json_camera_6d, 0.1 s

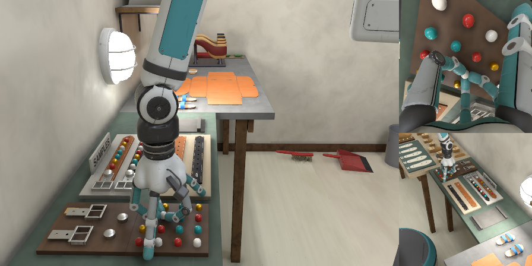R -74 175 688, 1 92 40, -89 -17 42, 9, tips 0 -13 132, 102 -33 138, 7 10 132, -7 10 132, -107 -34 135. Base. Camera 437, -1 -92 -40
{"arm": {"position": [-0.074, 0.175, 0.688], "rotation": [-0.451, 0.360, -0.816, -0.892, -0.173, 0.417], "gripper": 0.009, "thumb": [0.000, -0.013, 0.132], "index": [0.102, -0.033, 0.138], "middle": [0.007, 0.010, 0.132], "ring": [-0.007, 0.010, 0.132], "little": [-0.107, -0.034, 0.135]}, "base": [0.000, 0.000, 0.000]}

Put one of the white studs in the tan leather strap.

{"arm": {"position": [-0.074, 0.158, 0.684], "rotation": [-0.452, 0.357, -0.817, -0.892, -0.175, 0.417], "gripper": 0.000, "thumb": [0.000, -0.008, 0.129], "index": [0.101, -0.033, 0.139], "middle": [0.004, 0.006, 0.129], "ring": [-0.004, 0.006, 0.128], "little": [-0.101, -0.032, 0.140]}, "base": [0.000, 0.000, 0.000]}
